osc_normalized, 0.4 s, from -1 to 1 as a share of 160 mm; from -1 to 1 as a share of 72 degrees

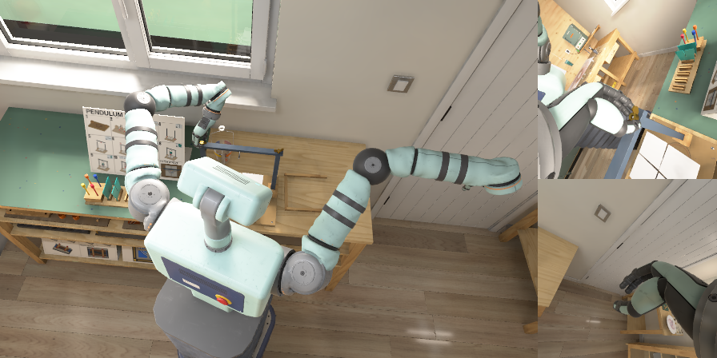R 447 -548 615, 1 0 -100, 99 -12 1, 22, tips 12 22 104, 20 56 105, 5 57 105. L 417 303 344, -1 0 -100, 99 -16 -1, 18, tips 13 -24 104, 20 -55 105, 5 -55 106. Base. Camera -322 -206 1486, 52 16 -84, 40 -91 7

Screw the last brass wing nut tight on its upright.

[0.000, -0.002, -0.001, 0.000, 0.000, 0.000, 0.45, 0.000, 0.000, 0.000, 0.000, 0.000, 0.000, 0.000, 0.000, 0.000, 0.002, -0.003, -0.002, 0.000, 0.000, 0.000, 0.71, 0.000, -0.022, -0.004, 0.000, 0.015, -0.003, 0.000, 0.024, -0.005, 0.000, 0.000, 0.000]
